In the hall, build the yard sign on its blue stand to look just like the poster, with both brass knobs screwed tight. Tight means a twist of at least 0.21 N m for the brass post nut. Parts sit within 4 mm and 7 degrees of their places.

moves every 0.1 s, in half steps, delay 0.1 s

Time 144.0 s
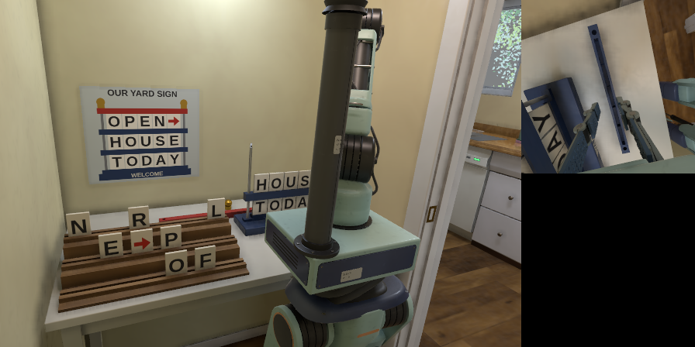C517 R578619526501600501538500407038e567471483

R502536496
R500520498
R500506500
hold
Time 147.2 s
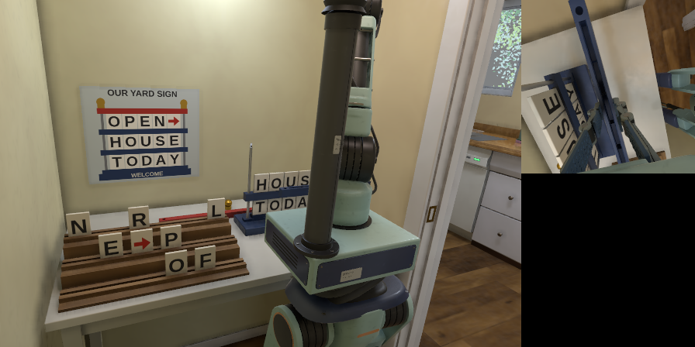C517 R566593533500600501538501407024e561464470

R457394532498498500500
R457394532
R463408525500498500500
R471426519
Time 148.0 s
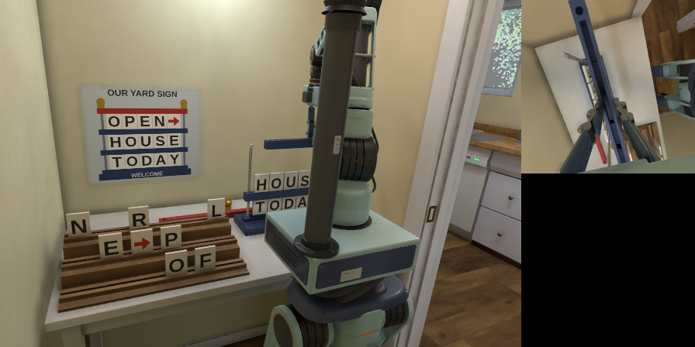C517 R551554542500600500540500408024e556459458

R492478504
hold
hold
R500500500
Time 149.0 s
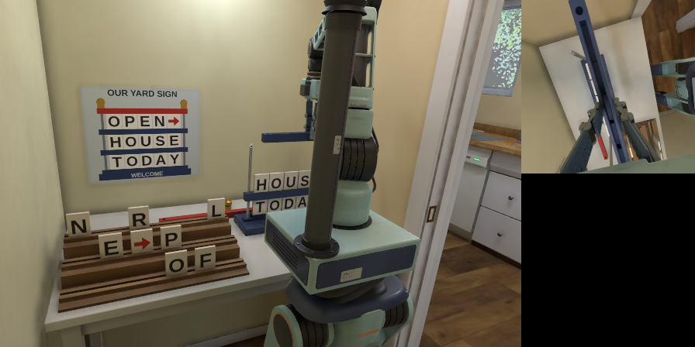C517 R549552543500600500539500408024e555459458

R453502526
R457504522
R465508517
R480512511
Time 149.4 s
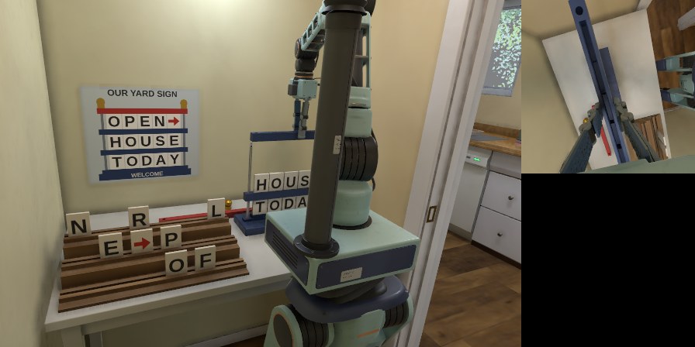C517 R538553548500600500540500408024e553462465

R492518504
R498522500
R500520498
R502520498
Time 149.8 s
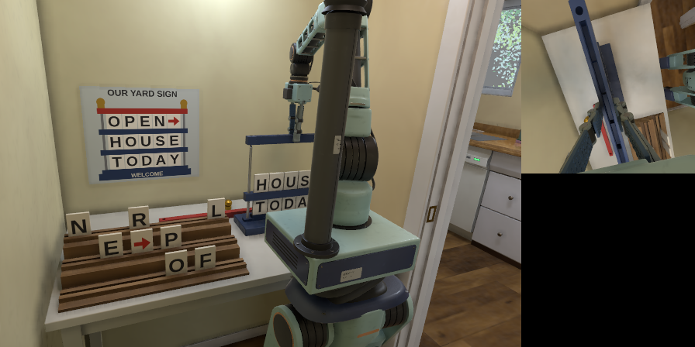C517 R536557550500600500540500408024e552462467

R502518500
R500510502
hold
hold
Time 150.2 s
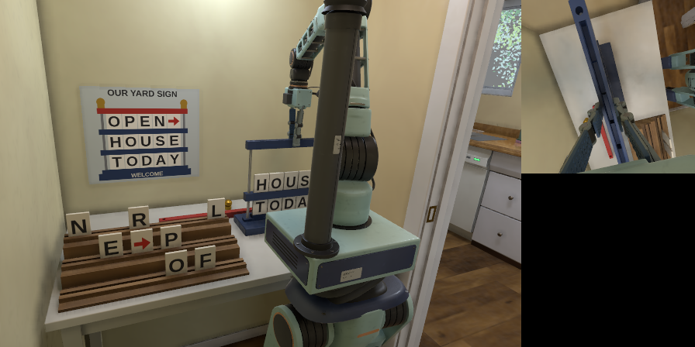C517 R536560549500600500540500408024e552463468

R500518498
R500538498
R500554500
R500558502
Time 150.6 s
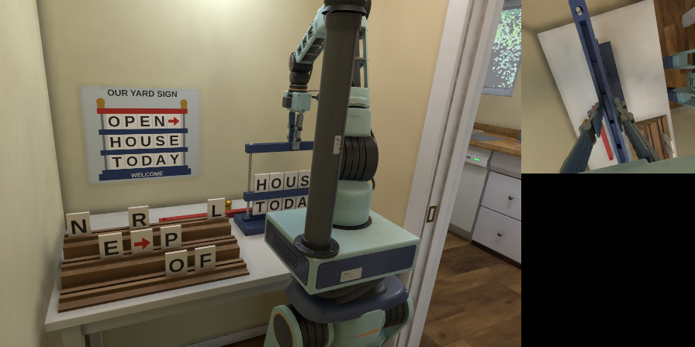C517 R536564549500600500540500408024e552463469

R502562500500500500500
R500560500
R500550500
R500534500
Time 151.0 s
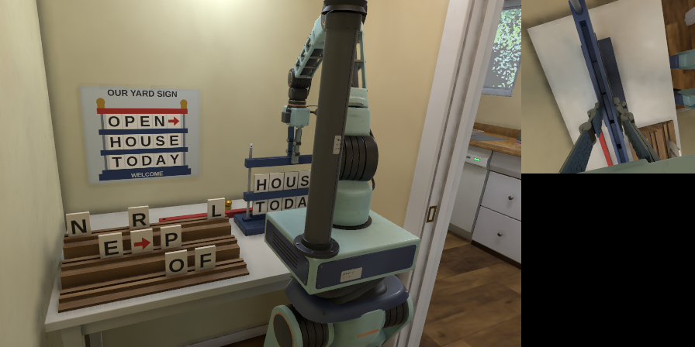C517 R536578549500600500540500408024e552466474

R500516498
hold
hold
R500498500
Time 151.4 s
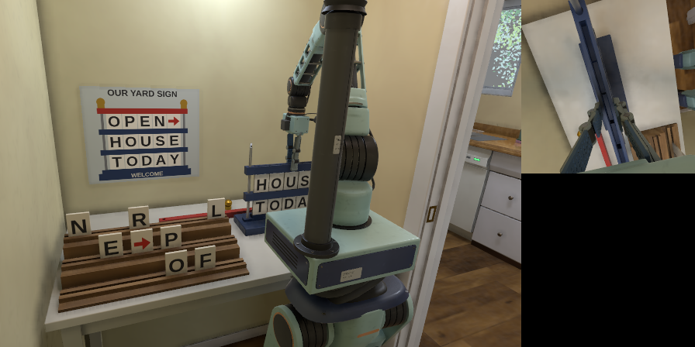C517 R536583549500600500540500408024e551467476

hold
R500504500500498500500
R500508500
R500510500
R500510500
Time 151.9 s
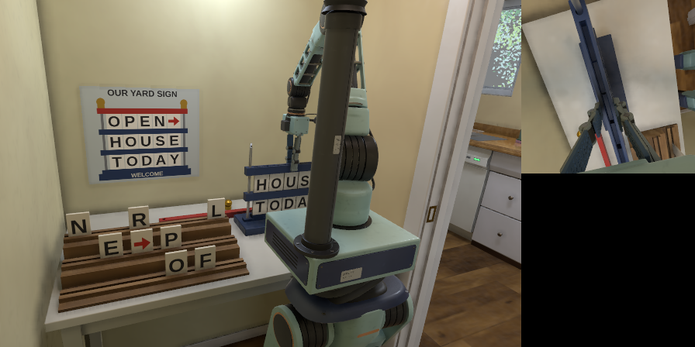C517 R536584549500600500540500408024e551467477

R500510500
R500512500
R500510500
R500500500
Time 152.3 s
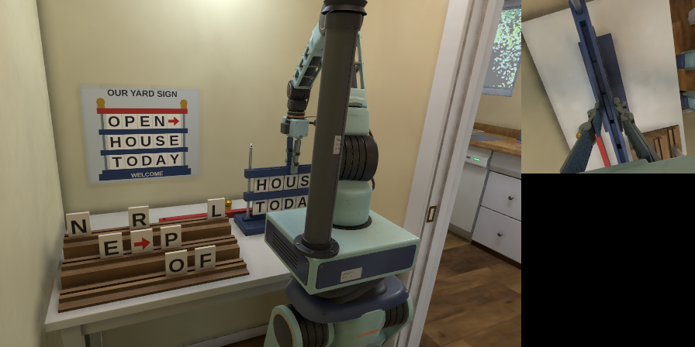C517 R536586549500600500540500408024e551468478

hold
hold
hold
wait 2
R500500500500500500514
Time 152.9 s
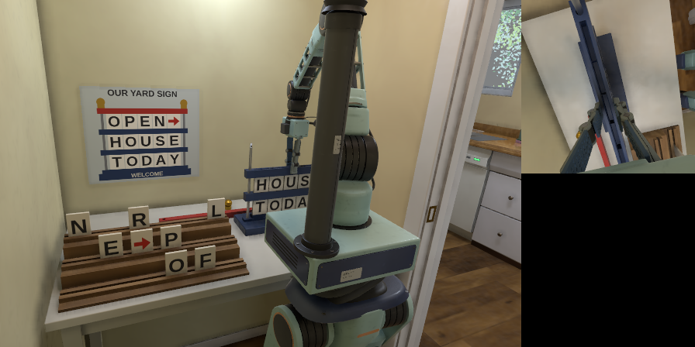C517 R536586549500600500540500408024e551468478

hold
hold
hold
hold
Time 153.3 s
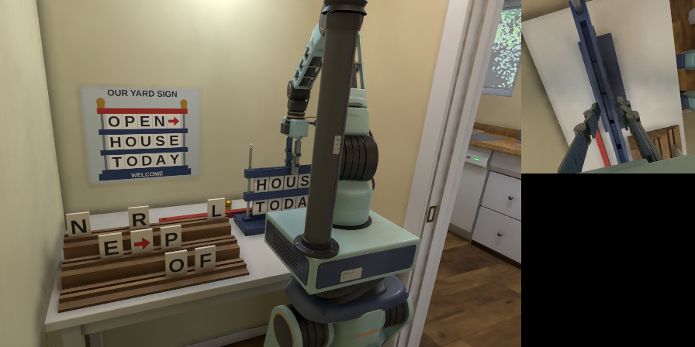C517 R536586549500600500540500408038e551468478

hold
R500476500500500500486
R498450498
R492424488
R479418475
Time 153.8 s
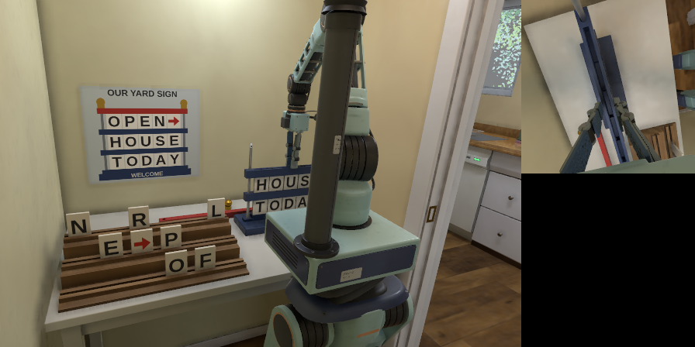C517 R535577548500600500540500408024e552465473

R454452448500500498500
R433502420
R425530411500500496500
R427536411
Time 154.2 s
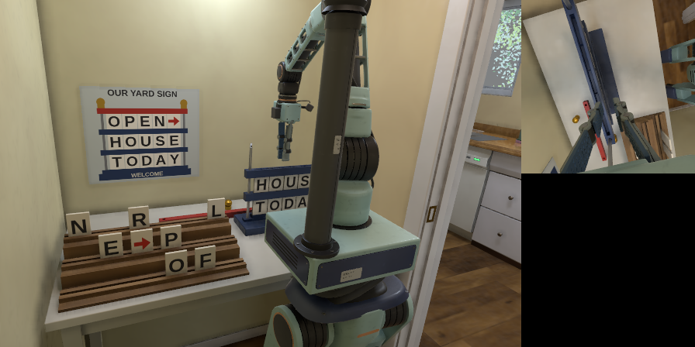C517 R523573533501600501540500408024e549460461

R427538411500500498500
R427538411502500498500
R425538411500500498500
R427538413500500498500
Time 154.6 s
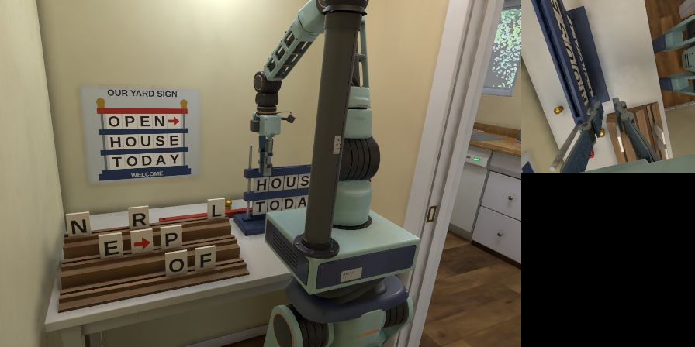C517 R508581516503600502540501408024e546459456

R429538413500500498500
R427536413500500498500
R425538411500500498500
R427538411
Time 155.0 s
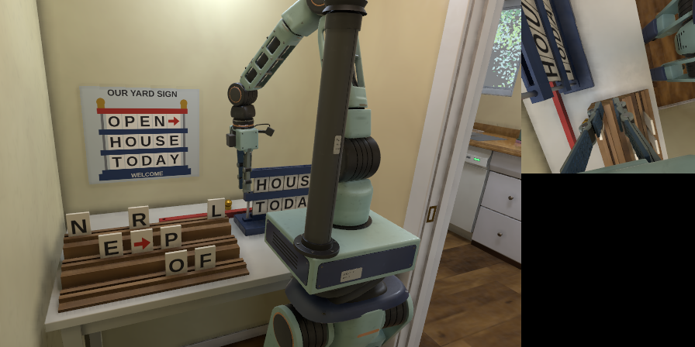C517 R490590493506600503540500408024e538460455

R429536413500500500500
R427538413500500498500
R425538413502500498500
R429538417
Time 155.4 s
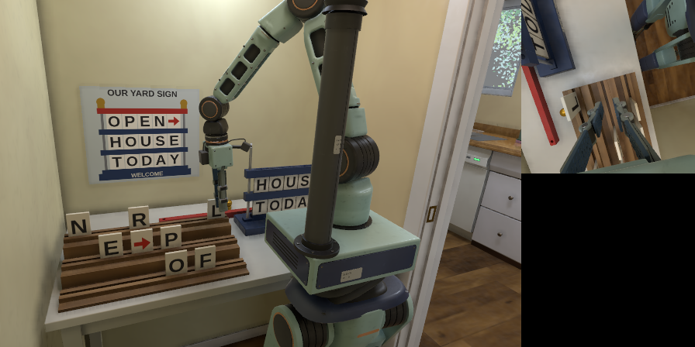C517 R476598476508600504540500408024e529463456

R439532424500500500500
R448528438500500498500
R454524448
R460524451
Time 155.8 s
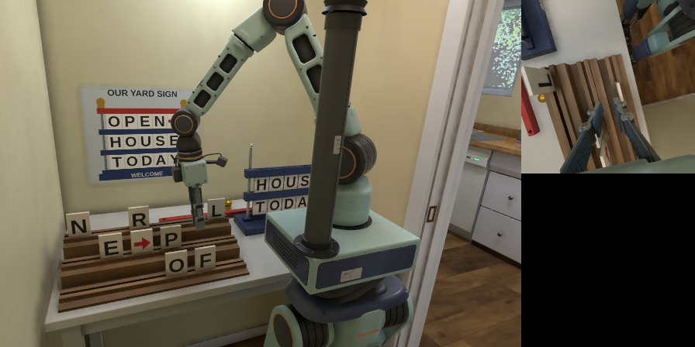C517 R463605460510599505540500408024e515468455

R462524455
R462524457
R467522463
R475518469
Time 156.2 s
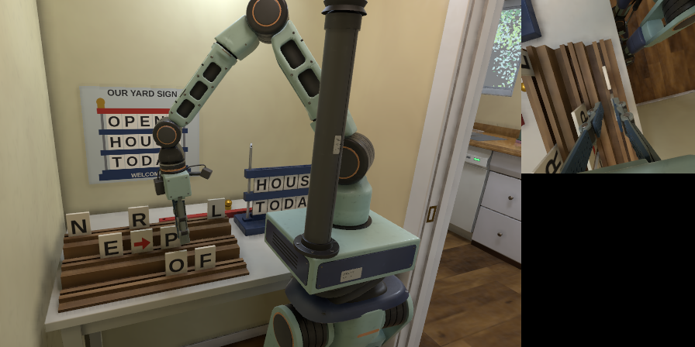C517 R454611449510599505540500408024e504474453

R485508483
hold
hold
hold
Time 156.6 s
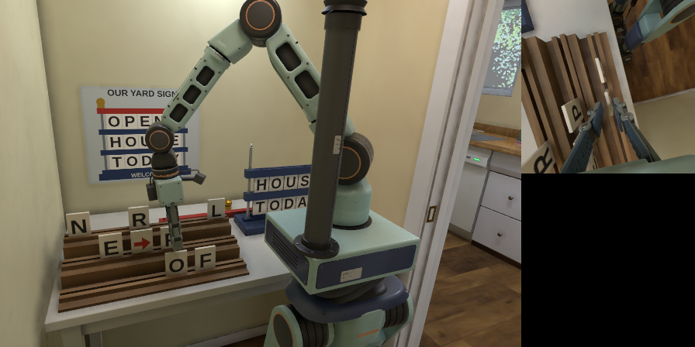C517 R453612447510599504540500408024e502476452

hold
R500522500
R500544500500500502500
R498550498
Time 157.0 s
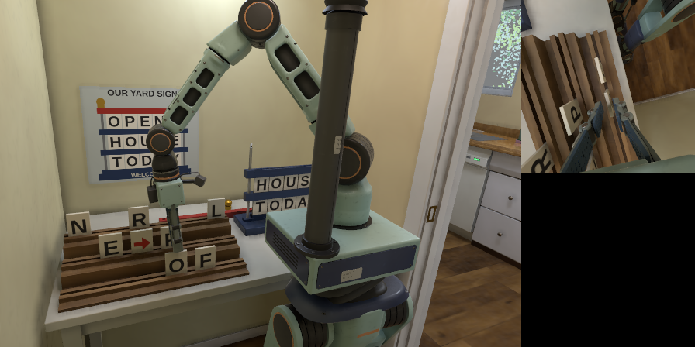C517 R453615447510599504540500408024e501476452

R500540498
R500526498
R500512500
hold
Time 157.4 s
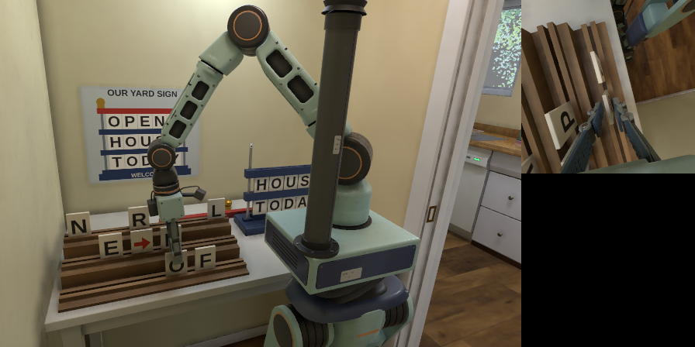C517 R452622447509600504540500408024e496481453

hold
R500500500500500500476
hold
hold
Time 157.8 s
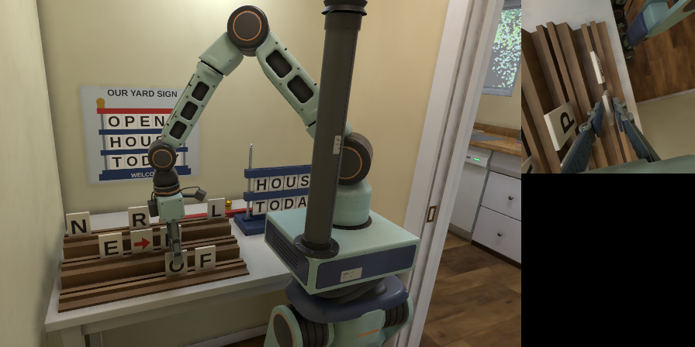C517 R452623447509600504540500408017e496481453

hold
hold
hold
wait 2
R500476500
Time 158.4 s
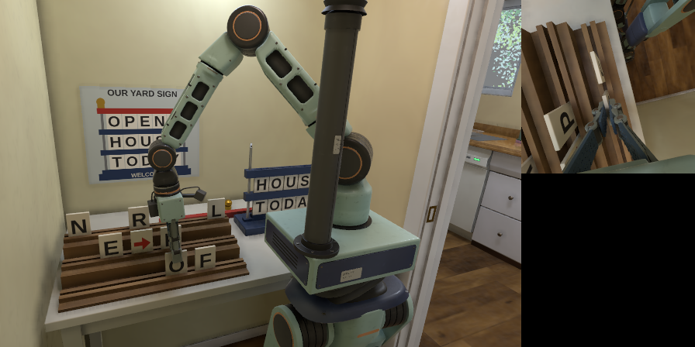C517 R452623447509600504540500408007e496481453

R500450500
R500422500
R502402502
R508390512
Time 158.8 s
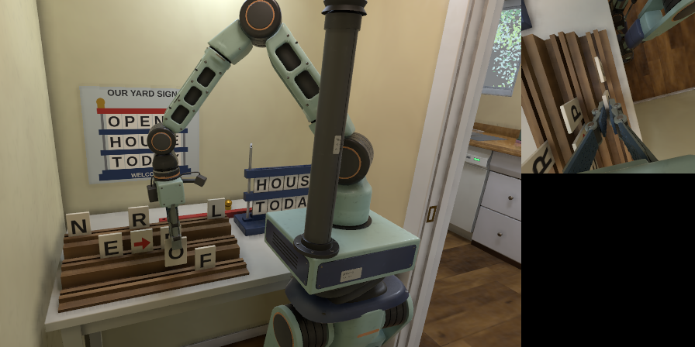C517 R452610447508600504540501408007e502476452

R519392527
R538412551
R555436572
R565454586
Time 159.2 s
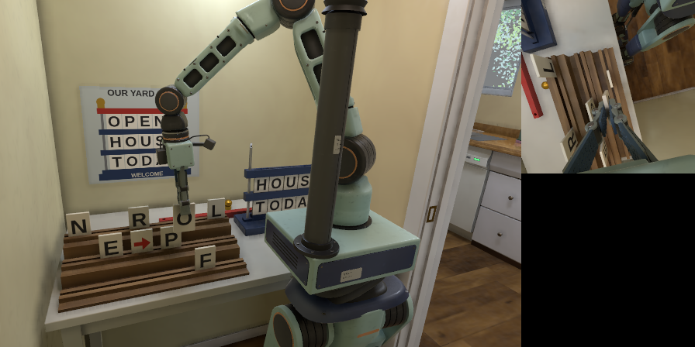C517 R460587457508600504540501408007e524463450

R567464589
R568468591
R569470589
R569470589
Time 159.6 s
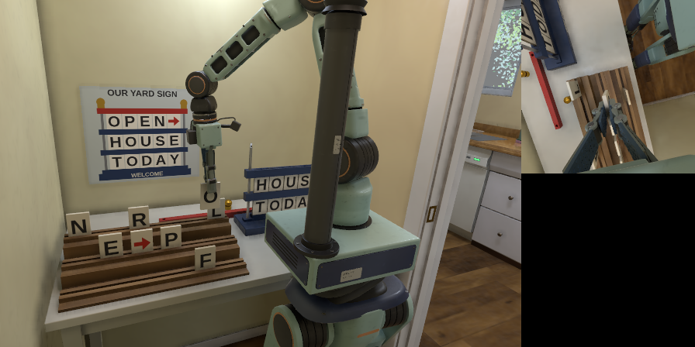C517 R475580477508600504540500408007e536459449

R570470591500500498500
R570470591
R568468591
R567470589
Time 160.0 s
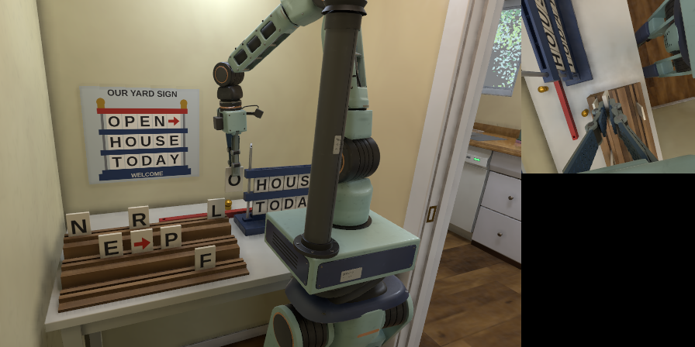C517 R488574495508600503540500408007e542458448

R567470589
R568470591
R563472588
R549478576502502498500
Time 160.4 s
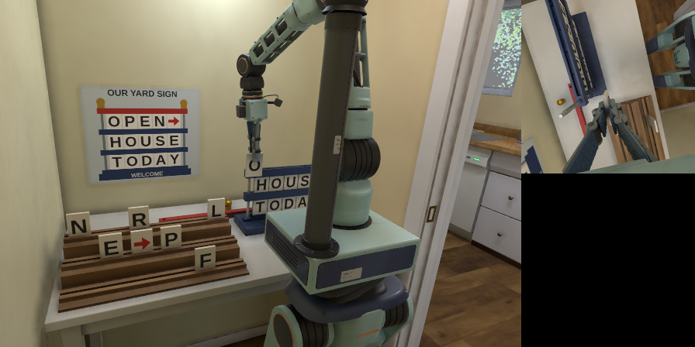C517 R505566518508600503540500408007e545458452

R534486565
R518496561
R508502560
R502504554
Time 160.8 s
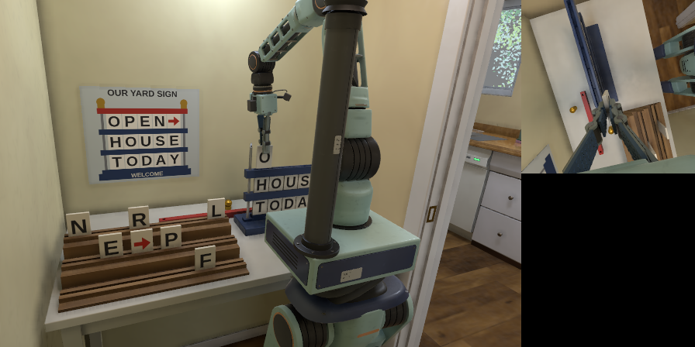C517 R510565532509599504539500408007e544461460

R498506540
R497504520
hold
hold
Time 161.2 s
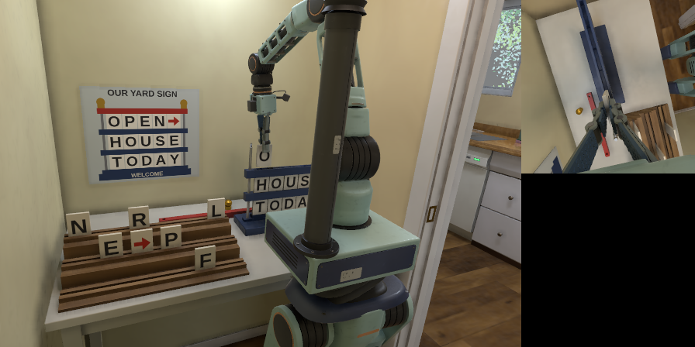C517 R509565538509599504539500408007e542462464

hold
R498500500
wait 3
R498502500
R496504498500498500500
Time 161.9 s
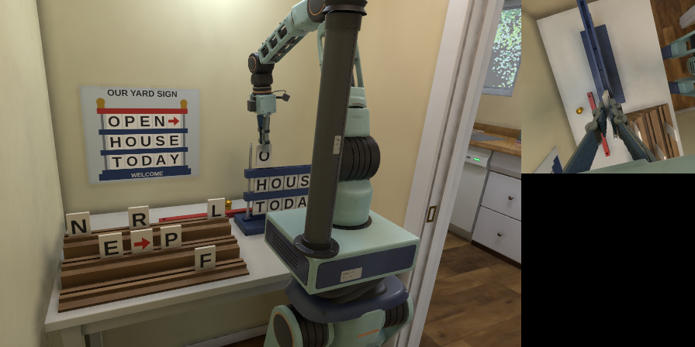C517 R509565537509599504539500408007e542462464

R492506496
R494508496500498500500
R498510498
R500510500
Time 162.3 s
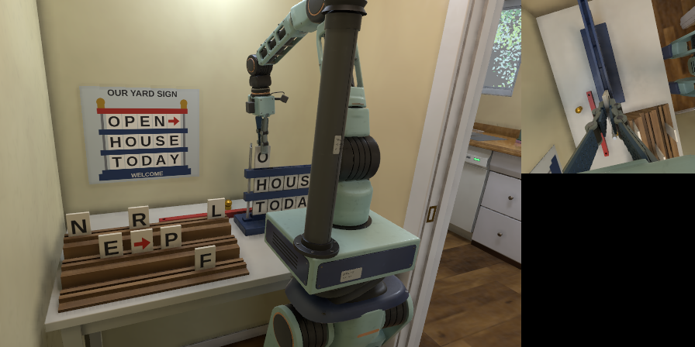C517 R508567537509599504541500409007e542462464

R500512500
R500512500
R500510500
R500510500
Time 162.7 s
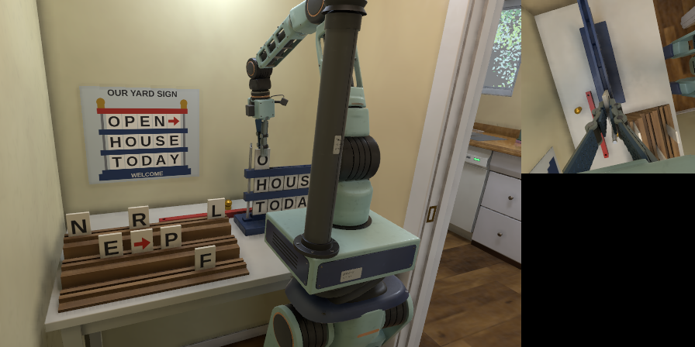C517 R508569537509599504541500409007e542463465

R500510500
R500506500
hold
hold
R500504500500500500517
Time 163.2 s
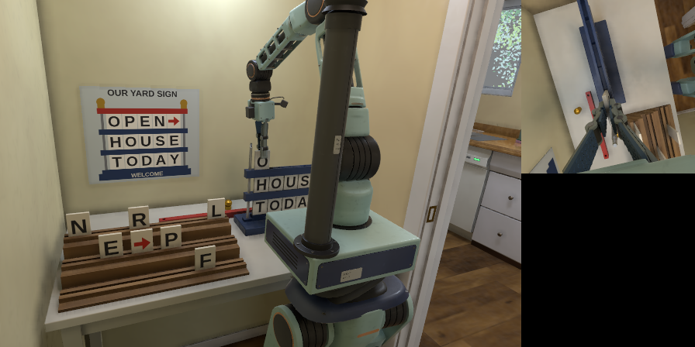C517 R508571537509599504541500409007e541463466

hold
hold
hold
hold
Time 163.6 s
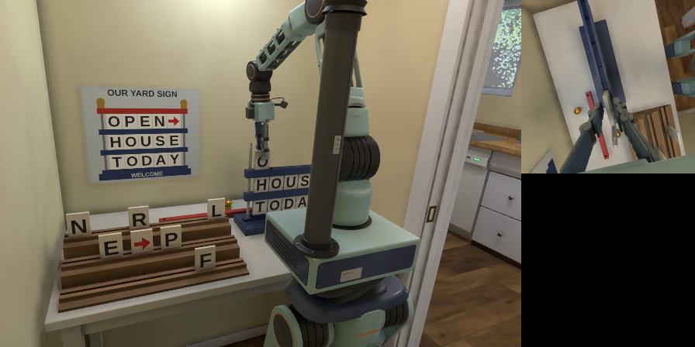C517 R508571537509600504541500409024e541463466

hold
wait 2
R500474500
R500446500
R494418494
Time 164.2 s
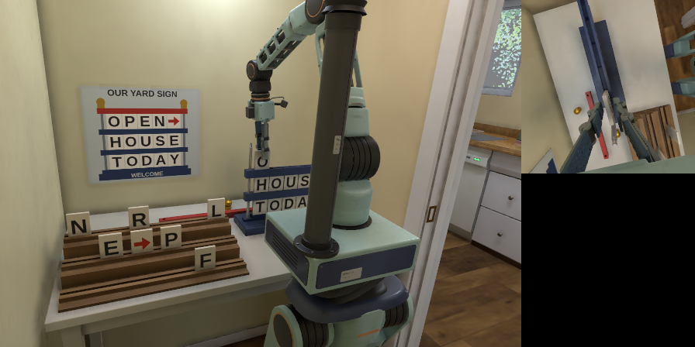C517 R508569537509599504541500409024e542463465

R481404483
R456410460
R436432438
R427472427500502498500
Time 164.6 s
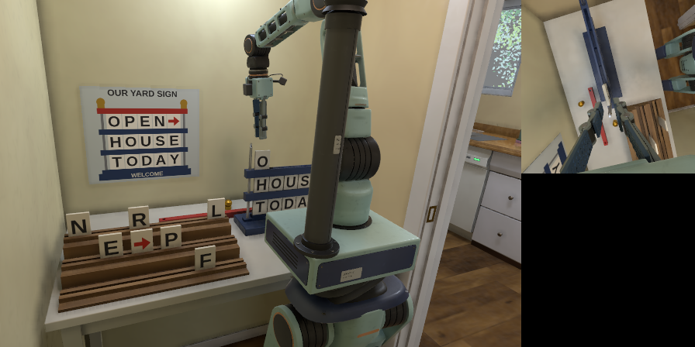C517 R501548531509600505541501409024e543459455

R427506427
R437536434
R444552440
R450558444
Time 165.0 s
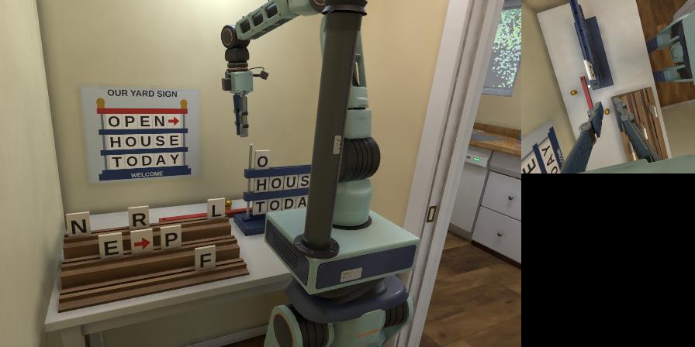C517 R488550517510599505540501408024e542459453

R450560444
R452558446
R452558446
R450558444
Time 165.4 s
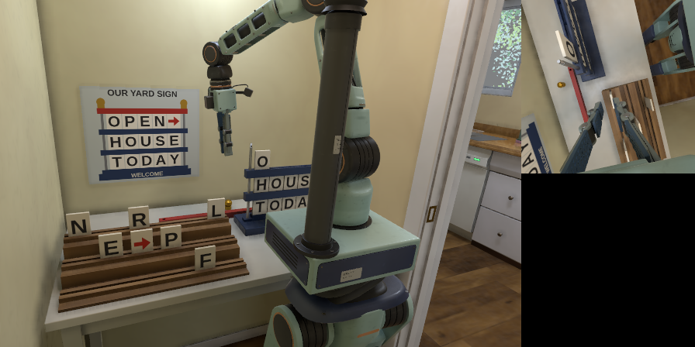C517 R477563504510599505540500408024e537460454

R450560442
R450558446
R452558446
R450560444
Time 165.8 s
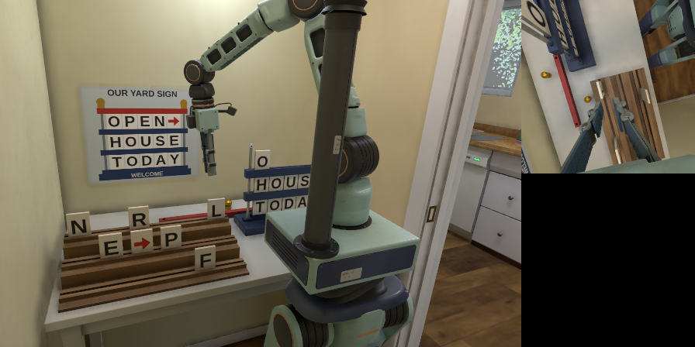C517 R465577490510599504540500408024e526464458

R450558444
R450558444
R450558446
R450558448
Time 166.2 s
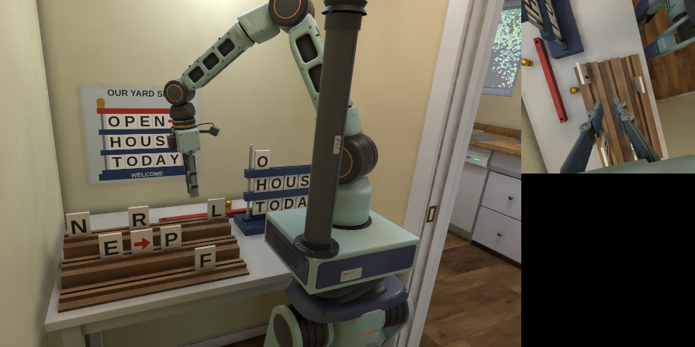C517 R456589479510599504540500408024e518468459

R454554450
R462544457
R475530471
R487516484
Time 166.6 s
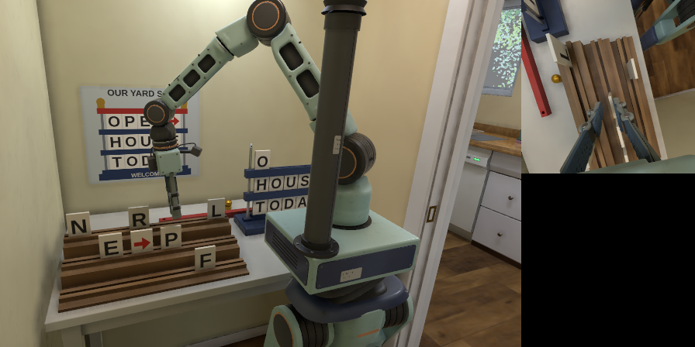C517 R445601467510599504540500408024e505476459

hold
hold
hold
hold
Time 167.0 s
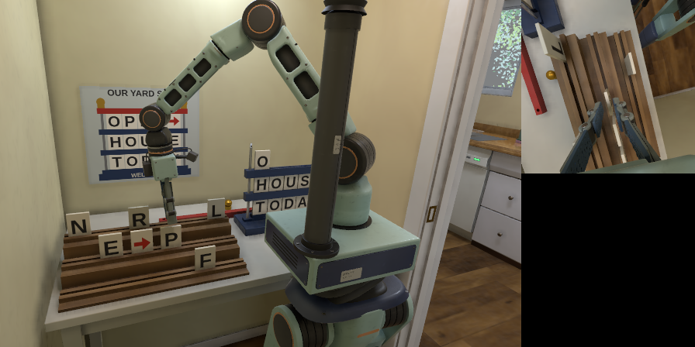C517 R444603466510599504540500408024e504476459

R500512500
R500526500
R500536500
R500538500
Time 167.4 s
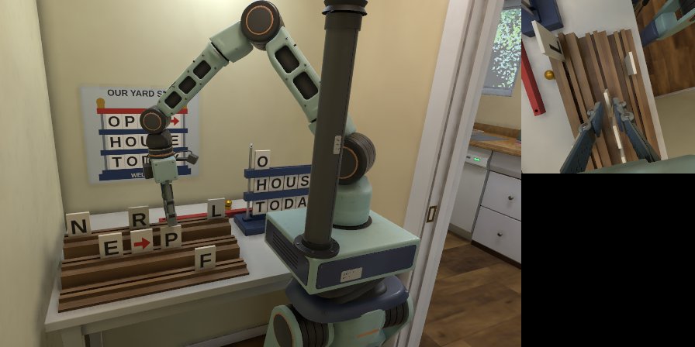C517 R444605466510599504540500408024e503477459

R500532500e482514499
R500526500e486510499
R500516500e492506500
R500510500e496504500
